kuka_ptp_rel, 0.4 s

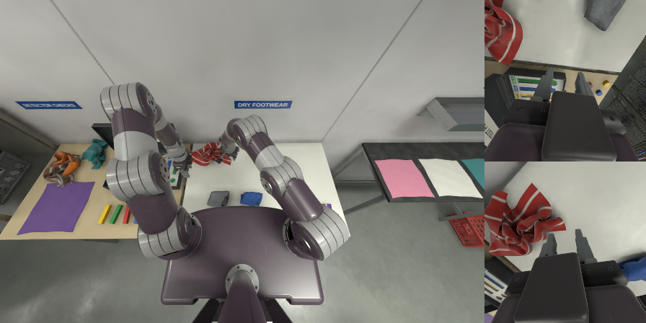R joints -32 80 -11 81 -16 23 69, 515 71 958, 18 -1 -98, -37 -93 -6, 39. L joints 15 37 22 108 -4 19 -101, 378 281 1040, -10 0 -100, -100 0 10, 45. Torso joints 917. Base. Head 0 60. Camera 13 7 1775, 50 0 -87, 0 -100 0

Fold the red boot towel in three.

R: PTP_REL {A1 0.08, A2 -0.08, A3 0.03, A4 0.16, A5 0.03, A6 -0.15, A7 -0.09}
L: PTP_REL {A1 -0.15, A2 -0.07, A3 0.02, A4 0.07, A5 -0.08, A6 -0.03, A7 0.23}
SET_base({forward 8.8, left 20.8, turn_left 0.11})
